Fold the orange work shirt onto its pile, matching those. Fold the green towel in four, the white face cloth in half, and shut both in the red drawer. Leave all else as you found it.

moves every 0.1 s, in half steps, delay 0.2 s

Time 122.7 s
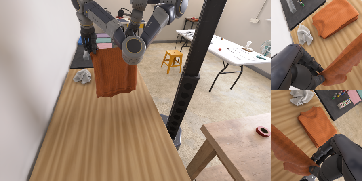C539 R501573448518595475445531577003t515530624i522548625m504549626r488547622l472549609e505513515 L450573422509595471530469410000t515470624i522454624m503455625r487452622l472451609e504551375

B492430557
B492430557
B493431557
B493433555
B493436552
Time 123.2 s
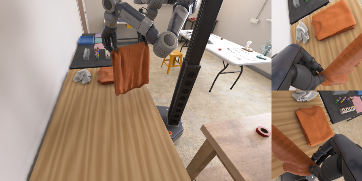C539 R521573467523595479429531564003t516530624i522548625m504549626r488547622l472549609e511513533 L477573431515595473549469418000t515469624i522454624m503454625r487452622l472451609e539551396

B493440549
B493444546
B494450542
B494456537
B495462531
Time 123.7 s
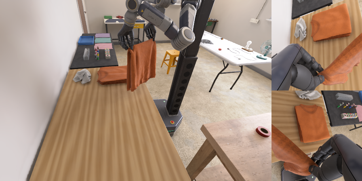C539 R535573488527595484418531548003t516530624i522548625m504548626r488547622l472549609e512513552 L500573444521595477565469430000t515469624i522454624m503454625r487452622l472451609e570551425

B496469525
B497478519
B498486512
B499493505
hold
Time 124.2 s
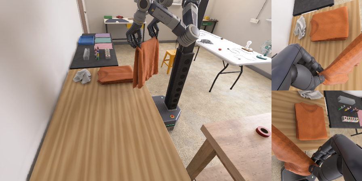C539 R540573498528595487414531540003t516531624i522548625m504548626r488547622l472549609e511513559 L508573451523595479570469436000t515469624i522454624m503454625r487452622l472451609e580551438

hold
hold
hold
hold
hold
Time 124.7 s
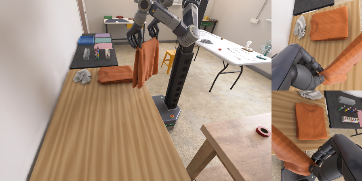C539 R540573497528595487414531540003t516531624i522549625m504548626r488547622l472549609e511513560 L509573450523595479571469436000t515469624i522454624m503454625r487452622l472451609e581551438

hold
hold
hold
hold
hold
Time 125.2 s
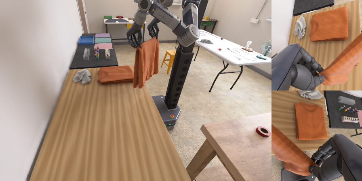C539 R540573498528595487414531540003t516531624i522549625m504548626r488547622l472549609e511513560 L509573450523595479570469436000t515469624i522454624m503454625r487452622l472451609e581551438

hold
hold
hold
L502498503
hold
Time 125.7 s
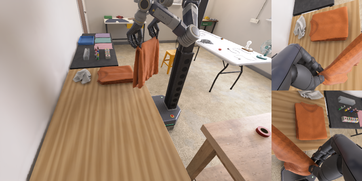C539 R540573498528595487414531540003t516531624i522549625m504548626r488547622l472549609e511513560 L509573450523595479571469436000t515469624i522454624m503454625r487452622l472451609e581551438

hold
hold
hold
hold
hold
hold
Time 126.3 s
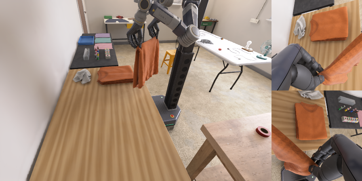C539 R540573498528595487414531540003t516531624i522549625m504548626r488547622l472549609e511513560 L509573450523595479571469436000t515469624i522454624m503454625r487452622l472451609e581551438

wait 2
R491494509500498500500e494482509 L495494506500498500500
R479488515501496502500e490464517 L487488509501496502500
R463482521501492504500e484470526 L475482513501492504500
R452480526501490504500e480480534 L467478516501490504500
R445480529502490503500e479482537 L465480517502490503500
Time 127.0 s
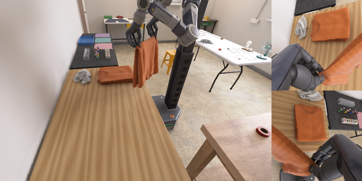C539 R536571500527596488412529538003t517531624i522549625m504548626r488547622l472549609e509508563 L506571451522596480573471438000t515469624i522454624m503454625r487452622l472451609e578550438

R445484529503488505500 L465482517503488505500
R445486526503488505500 L465484517502488506500
R445488526502488506500 L465488517502490506500
R446490528502488506500 L465490517502490506500
R445492529502488506500e486486539 L465492520502488506500
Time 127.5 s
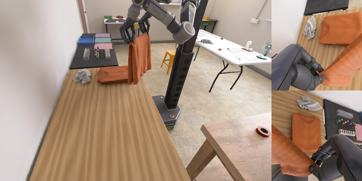C539 R520567507524597494408525529003t517531624i522549625m504548626r488547622l472549609e503504574 L495567456520597485580475445000t515469624i522454624m503454625r487452622l472451609e571548439

R444492527501490504500e487486541 L465492520501488504500i497516492
R444492527501490504500i496482491e489490537 L465492520501488504500
R444494527502488506500 L465494520502488506500
R445496526502488506500 L465494517502488506500t504469487
R445496526501488504500 L467496519502488506500
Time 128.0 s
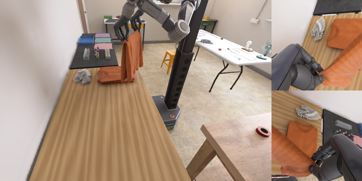C539 R505565513520598497404521520003t517531624i522549625m504548626r488547622l472549609e500501583 L486565460517598488586479454000t515469624i521453624m503454625r487452622l472451609e565546441

R442496526501488504500 L465496520502488506500
R444496527502490506500 L466496521501490504500
R444496527502490506500 L466496521501490504500
R442498526501488504500 L465496520500488507500
R442498526499488506500 L465496520500488507500
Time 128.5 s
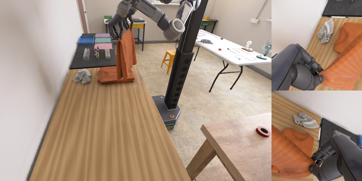C539 R487565520516599501402515509003t517531624i522549625m504548626r488547622l472549609e498501595 L474565465514599492592484464000t514469624i521453624m503454625r487452622l472451609e558545444

R444498525500488507500 L466498521502488506500e475488510
R444498525500488507500 L466498521501488504500
R444498525501488504500 L466498521499488506500
R444498525501490504500 L467498523500488507500
R444500525499490506500e500502524 L467498523500488507500
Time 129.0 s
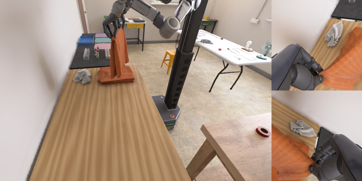C539 R472565526511599503401511499003t518531624i522549625m504548626r488547622l472549609e497502603 L465565470510599494596489473000t514469624i521453624m503454625r487452622l472451609e553544446

R444500525500488507500 L466500521499490506500
R442498526500488507500 L464500523499490506500
R443500523499488506500 L466498524502488506500
R443500523499488506500 L467498523500488507500
R443500523499488506500e500508514 L467500523499488506500
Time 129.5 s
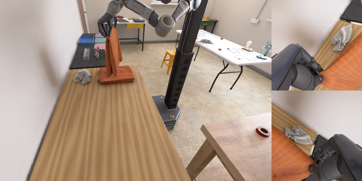C539 R454565533505600505401506487002t518532624i522550625m504548626r488547622l472549609e497504611 L454565476505600495599495485000t514469624i521453624m503454625r487452622l472451609e546542452

R443500523499488506500e501504512 L466500524499488506500
R445498522499488506500 L467500523499488506500
R445500522499490506500 L466500521499488506500
R443500523497490507500 L466500524499488506500
R442500521499488508500 L466500524500488507500
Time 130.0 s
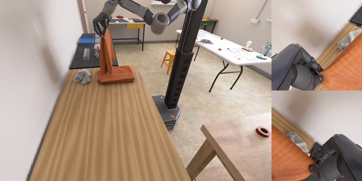C539 R439566538501600505403502477002t518532624i522550625m504548626r488547622l472549609e497505614 L445566481501600495600499495000t514469624i521453624m503454625r487452622l472451609e540541457

R443500520500488507500 L466500524499488506500
R443498520499488506500 L466500524497490507500
R446500521499488506500e499516491 L468500525497490507500
R454500518499490506500e498512487 L473498521499490506500
R465498513498492504500 L480498517501492504500
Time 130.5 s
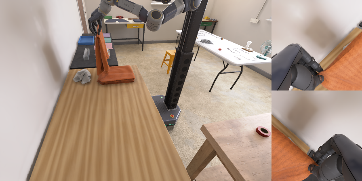C539 R421566544494600504406496465002t518532624i522550625m504548626r488547622l472549609e497511615 L433566488496600494600505507000t514469624i521453624m503454625r487452622l472451609e533538466

R477498509 L488500511500494503500
R487498506500498503500 L493498507
R497498502500498503500
hold
hold
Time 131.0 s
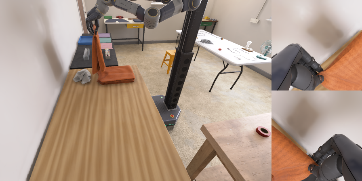C539 R414566546492600503408494461002t518532624i522550625m504548626r488547622l472549609e497513613 L429567491494600493599506511000t514469624i521453624m503454625r487452622l472451609e530536470

hold
hold
L503498500
hold
R506496498
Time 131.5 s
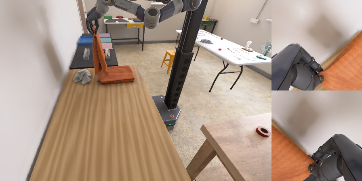C539 R414566546492600502408493461002t518532624i522550625m504548626r488547622l472549609e497513613 L429566491494600493599506511000t514469624i521453624m503454625r487452622l472451609e530536470

hold
hold
hold
hold
L503498500500498500500
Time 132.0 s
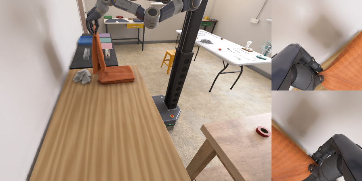C539 R414566546492600502408493461002t518532624i522550625m504548626r488547622l472549609e497513613 L429566491494600493599506511000t514469624i521453624m503454625r487452622l472451609e530536470

hold
hold
hold
hold
hold
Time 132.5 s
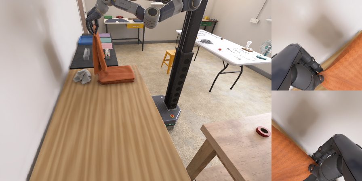C539 R414566546492600502408493461002t518532624i522550625m504548626r488547622l472549609e497513613 L428566491494600493599506512000t514469624i521453624m502454625r487452622l472451609e529536470

hold
hold
hold
hold
hold
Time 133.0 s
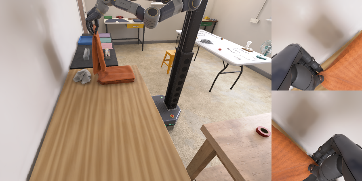C539 R414566546492600502408493461002t518532624i522550625m504548626r488547622l472549609e497513613 L428566491494600493599506512000t514469624i521453624m502454625r487452622l472451609e530536470

R500498500 L500498500500500503500
R494498499500500503500 L496498498
R489498498499500506500 L489498495499500506500
R485498496499500508500 L485498496499500508500
R482498495499500508500 L482498495499500508500e493490507
R483498497499500508500 L482498495497500507500
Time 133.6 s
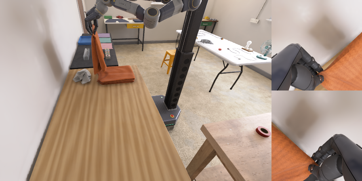C539 R411566545488599502408490461002t518532624i522550625m504548626r488547622l472549609e496513611 L425566490490599493599510512000t514469624i521453624m502454625r487452622l472451609e529536471

R489498498497500507500 L488496496497500507500
R493498497498500504500 L494500499
L500498500500500503500
R503496500
L504498499
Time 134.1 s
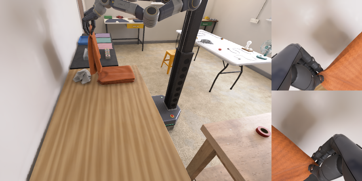C539 R407566544484599500409485461002t518532624i522550626m504548626r488547622l472549609e496515609 L421566490486599491598515511000t514469624i521453624m502454625r487452622l472451609e528535472

hold
R504498502
hold
hold
L506498498
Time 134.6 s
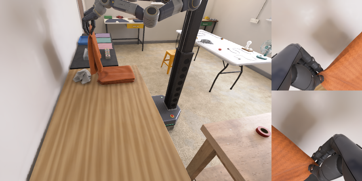C539 R407566544484599500409485461002t518532624i522550626m504548626r488547622l472549609e496515609 L421566489486599491598515511000t514469624i521453624m502454625r487452622l472451609e528535472

hold
hold
hold
L504498502
R504504502 L504504502
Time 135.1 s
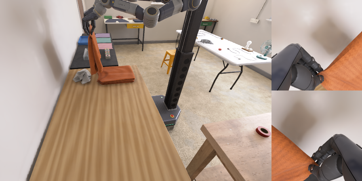C539 R407566544484599500409485461002t518532624i522550626m504548626r488547622l472549609e496515609 L422567489486599491598515511000t514469624i521453624m502454625r487452622l472451609e529535471

R504518502e500518493 L504518502e496516505
R506534501e500536493 L504534499e496534505
R504544499e500550493 L504546499e496544505
R503550500e500554493 L503552500e497546507
R503548500e500550493 L503546500e497544507
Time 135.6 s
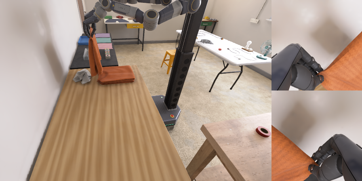C539 R407572544484599500409485461002t518532624i522550626m504548626r488547622l472549609e496518609 L422572489486599491598515511000t514469624i521453624m502454625r487452622l472451609e529539471

R506542501e500546493 L503540500e496540505
R506536501e500546493 L506536501e496538505
R504528502e500540493 L506528501e496534505
R504512502e500524493 L504512499e495518503
hold
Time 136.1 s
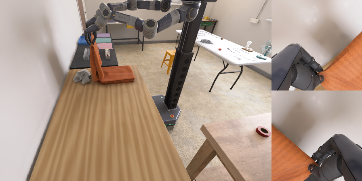C539 R407585544484599500409485461002t518532624i522550626m504548626r488547622l472549609e496533609 L422586489486599491598515511000t514469624i521453624m502454625r487452622l472451609e529554471

hold
R506500501
hold
hold
hold
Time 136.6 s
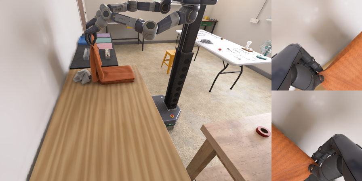C539 R407586544484599500409485461002t518532624i522550626m504548626r488547622l472549609e496534609 L422586489486599491598515511000t514469624i521453624m502454625r487452622l472451609e529554471

hold
hold
hold
hold
hold
hold
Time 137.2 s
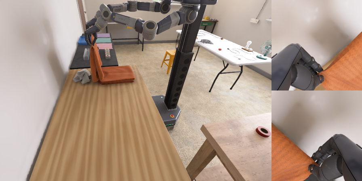C539 R407586544484599500409485461002t518532624i522550626m504548626r488547622l472549609e496534609 L422586489486599491598515511000t514469624i521453624m502454625r487452622l472451609e529554471

R508506501 L507508503
R515518504500500503500 L512516504500500503500
R525530507 L523526506
R533536509500500503500 L532532507500500503500
R540536511499500506500 L537536508498500504500
R544534511 L542536507498500504500
